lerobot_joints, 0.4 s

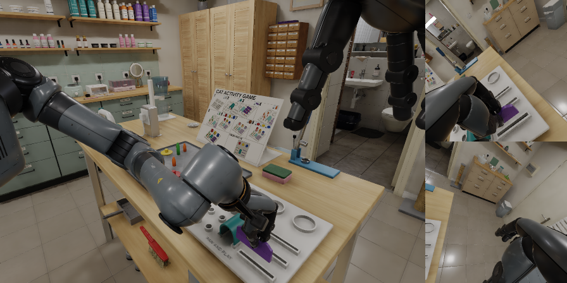R joints 89 67 -54 84 -103 85 -144, 650 -170 1263, 0 -1 -100, 100 0 0, 96, tips 17 -13 122, 29 106 123, 6 107 125, -18 107 121. L joints 50 13 -55 86 11 -105 94, 623 -11 954, 0 0 -100, -82 -57 0, 0, tips 16 -39 123, 24 -54 125, 6 -54 124, -13 -42 56. Torso joints 701. Camera 493 -353 1319, 11 92 -38, 99 -12 -1
{"right_j1.pos": 89.3, "right_j2.pos": 67.3, "right_j3.pos": -54.2, "right_j4.pos": 83.9, "right_j5.pos": -102.6, "right_j6.pos": 84.6, "right_j7.pos": -144.1, "right_grip.pos": 100, "right_thumb_x.pos": 16.9, "right_thumb_y.pos": -12.7, "right_thumb_z.pos": 121.9, "right_index_x.pos": 29.1, "right_index_y.pos": 106.0, "right_index_z.pos": 123.5, "right_middle_x.pos": 5.6, "right_middle_y.pos": 107.0, "right_middle_z.pos": 124.6, "right_ring_x.pos": -18.0, "right_ring_y.pos": 106.8, "right_ring_z.pos": 121.1, "left_j1.pos": 50.3, "left_j2.pos": 12.6, "left_j3.pos": -54.6, "left_j4.pos": 86.1, "left_j5.pos": 10.6, "left_j6.pos": -105.2, "left_j7.pos": 93.7, "left_grip.pos": 0, "left_thumb_x.pos": 16.2, "left_thumb_y.pos": -38.7, "left_thumb_z.pos": 122.6, "left_index_x.pos": 24.1, "left_index_y.pos": -54.5, "left_index_z.pos": 125.2, "left_middle_x.pos": 5.6, "left_middle_y.pos": -54.4, "left_middle_z.pos": 124.4, "left_ring_x.pos": -13.5, "left_ring_y.pos": -42.2, "left_ring_z.pos": 56.5, "t1.pos": 700.5}

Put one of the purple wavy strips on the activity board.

{"right_j1.pos": 89.3, "right_j2.pos": 67.4, "right_j3.pos": -54.2, "right_j4.pos": 83.8, "right_j5.pos": -102.5, "right_j6.pos": 84.6, "right_j7.pos": -144.2, "right_grip.pos": 100, "right_thumb_x.pos": 16.8, "right_thumb_y.pos": -12.7, "right_thumb_z.pos": 121.9, "right_index_x.pos": 29.1, "right_index_y.pos": 105.9, "right_index_z.pos": 123.5, "right_middle_x.pos": 5.6, "right_middle_y.pos": 107.0, "right_middle_z.pos": 124.6, "right_ring_x.pos": -18.0, "right_ring_y.pos": 106.8, "right_ring_z.pos": 121.1, "left_j1.pos": 49.9, "left_j2.pos": 12.4, "left_j3.pos": -57.5, "left_j4.pos": 82.7, "left_j5.pos": 11.2, "left_j6.pos": -100.9, "left_j7.pos": 96.4, "left_grip.pos": 0, "left_thumb_x.pos": 22.6, "left_thumb_y.pos": -76.6, "left_thumb_z.pos": 100.0, "left_index_x.pos": 22.1, "left_index_y.pos": -31.2, "left_index_z.pos": 113.8, "left_middle_x.pos": 5.6, "left_middle_y.pos": -35.3, "left_middle_z.pos": 112.4, "left_ring_x.pos": -13.4, "left_ring_y.pos": -42.2, "left_ring_z.pos": 56.4, "t1.pos": 700.5}
